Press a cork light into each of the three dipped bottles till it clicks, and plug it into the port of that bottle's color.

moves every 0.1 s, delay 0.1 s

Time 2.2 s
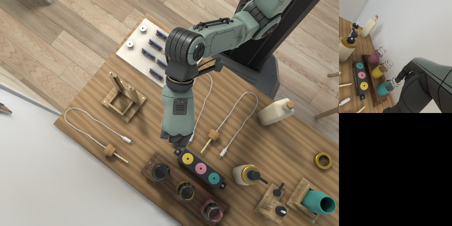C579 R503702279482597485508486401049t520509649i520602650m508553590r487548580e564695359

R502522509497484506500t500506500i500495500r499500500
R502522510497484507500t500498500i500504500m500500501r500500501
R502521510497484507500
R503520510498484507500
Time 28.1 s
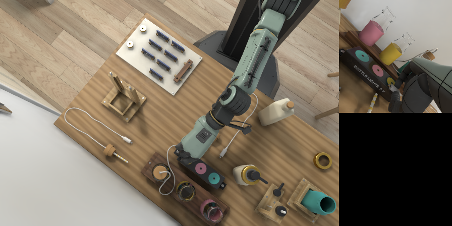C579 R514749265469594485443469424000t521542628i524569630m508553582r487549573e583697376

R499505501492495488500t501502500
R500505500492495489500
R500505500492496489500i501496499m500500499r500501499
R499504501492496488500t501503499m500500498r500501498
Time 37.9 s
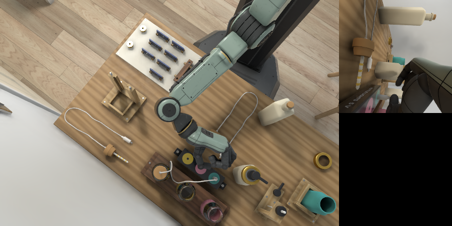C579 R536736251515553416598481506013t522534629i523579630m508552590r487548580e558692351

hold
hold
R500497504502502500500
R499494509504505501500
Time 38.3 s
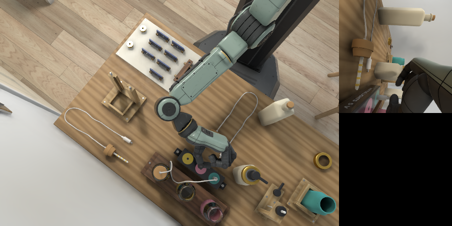C579 R536736251515553417598480505012t522534629i523579630m508552589r487548580e558692351

R499494514506508501500
R500494518508512501500
R502496518509514501500
R504498515509515501500
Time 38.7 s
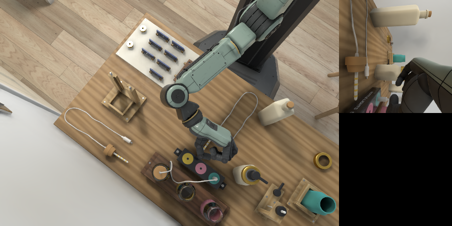C579 R536733259500564423597483485012t522534629i523579630m508552589r487548580e569696361

R505499513509514502500
R505498512509512502500
R504498510506509501500
R503498507504506501500
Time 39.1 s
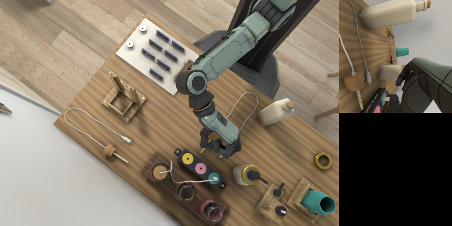C579 R537733264485573433593488466012t522534629i523579630m508552589r487548580e578697369

R501499504502504501500
hold
hold
hold
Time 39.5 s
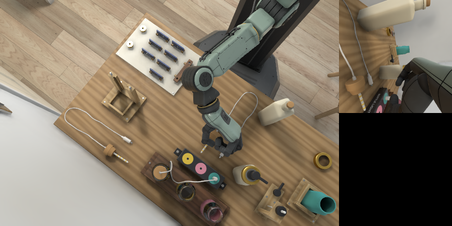C579 R537733265482574435592489462012t522534629i523579630m508552589r487548580e579697370

Rt500499501i499501502
Rt500493509i497510512
Rt500477519i496527519
Rt500465518i497537515
Rt498464509i499532505
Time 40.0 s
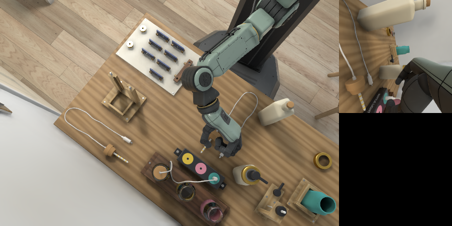C579 R537733265482574435592489462038t523519644i519600648m508552589r487548580e579697370

Ri501517498
Rt498488498i501506498
hold
Rt499498499
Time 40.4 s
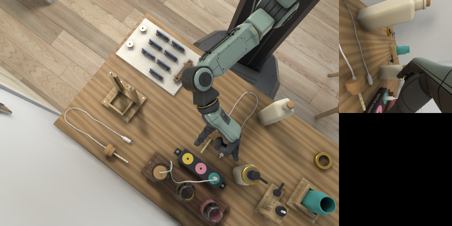C579 R537733265482574435592489462079t520488648i520620650m508552589r487548580e579697370

hold
R500500502501501500500t500503501i500498500
R500500507502503500500t500506501i500494500
R502500514504506500500t500510501i500492500
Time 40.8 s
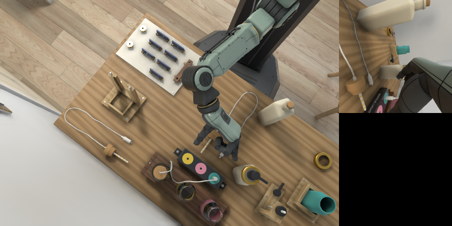C579 R537733266481574436592490461077t520489648i520617651m508552589r487548580e579697370

R506500522506509501500t500511500i500493499
R507499525507511502500t500510500i500493499
R504499524507512502500t500510500i500492500
R501504518505510502500t500511500i500491500
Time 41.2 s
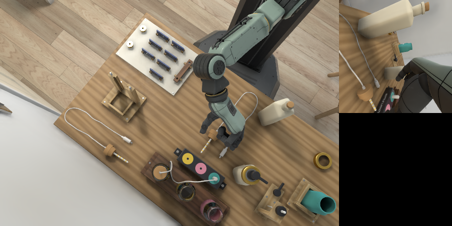C579 R539733278470580448584496445056t520504649i520606650m508552589r487548580e589697380

R500511510503507502500t499511500i499490500
R499511503502504502500t500511500i500490500
Rt500503500i500496500
Rt500503500i500497500
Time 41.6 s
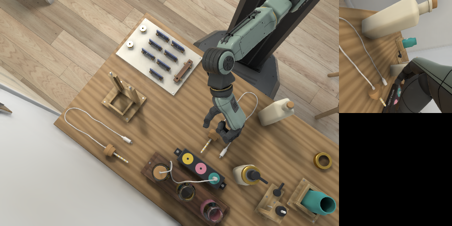C579 R538736280464581453580500440038t520516649i520595650m508552589r487548580e592696383

Rt500503500
R500500501t500502500i500497500
R501504501i500499500
R501511502t500501500i500498500
R502518502i500501500
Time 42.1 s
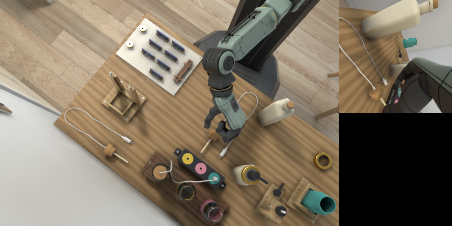C579 R539738281465581453580500440036t520517649i520593650m508552589r487548580e593696383

R502521502
R502521502t500501500i500501500
R501518501
R500514500
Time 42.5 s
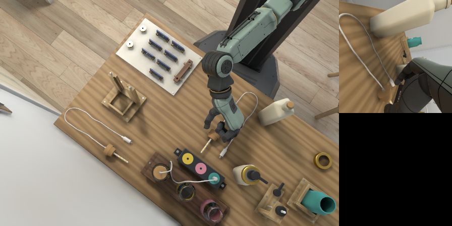C579 R539746281465581453580500440035t519518649i520593650m508552589r487548580e593696384

R500512500
R500509500
hold
hold
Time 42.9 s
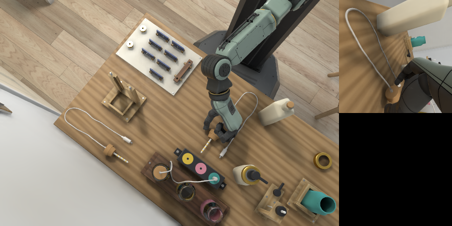C579 R539751281464581453580500440035t519519649i520593650m508552589r487548580e593696384

hold
Rt500503500i500496500
Rt500505500i500495500
Ri500495500
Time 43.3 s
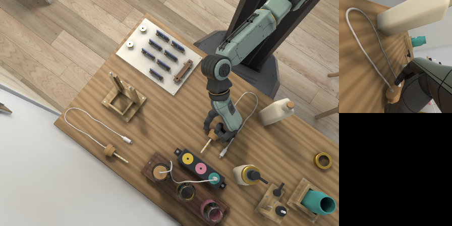C579 R539751281464581453580500440031t520521649i520591650m508552589r487548580e593696384

Rt500504500i500494500
Rt500504500i500494500
Rt500504500i500494500
Rt500504500i500494500
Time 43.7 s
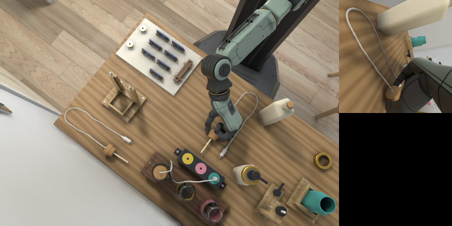C579 R539751281464581453580500440023t520526649i520584650m508552589r487548580e593696384

Rt500504500i501494500
Rt500501500i500499500
Rt501515497i502484496m500500499r500500498
Rt503530491i505469489m500500496r500500496
